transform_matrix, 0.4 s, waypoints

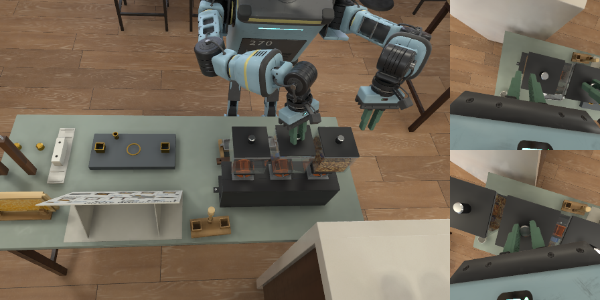R 628 -7 397, 29 18 -94, 51 -86 -1, 21. L 618 192 454, 30 1 -95, 1 -100 -1, 17. Base. Camera 1146 -321 1210, -50 9 -86, 4 100 8
right matrix: 0.813 0.507 0.287 0.628 0.474 -0.862 0.180 -0.007 0.338 -0.010 -0.941 0.397; gripper: 0.021
left matrix: 0.952 0.011 0.305 0.618 0.008 -1.000 0.011 0.192 0.305 -0.008 -0.952 0.454; gripper: 0.017
base: 0.000 0.000 0.000

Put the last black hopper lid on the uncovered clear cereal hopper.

right matrix: 0.809 0.514 0.285 0.628 0.481 -0.858 0.182 -0.007 0.338 -0.011 -0.941 0.387; gripper: 0.000
left matrix: 0.953 0.010 0.302 0.618 0.006 -1.000 0.015 0.191 0.302 -0.013 -0.953 0.455
